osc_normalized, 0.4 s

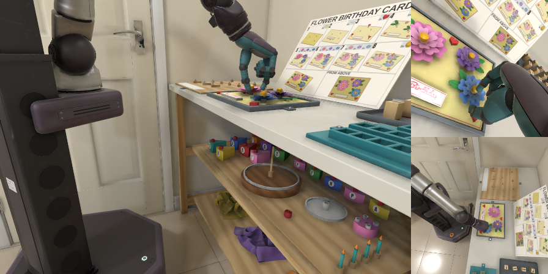R 260 -480 835, 1 -2 -100, 73 -69 2, 16, tips 15 24 125, 16 66 125, 6 43 74, -10 41 65, -21 39 59. Base. Camera -352 -697 901, 81 50 -31, 52 -85 0

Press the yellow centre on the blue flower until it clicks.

[-0.002, 0.004, 0.033, 0.000, 0.000, 0.000, 0.62, 0.000, 0.000, 0.000, -0.007, 0.016, 0.002, 0.000, 0.000, 0.000, 0.000, 0.000, 0.000, 0.000, 0.000, 0.000, 0.000, 0.000, 0.000]
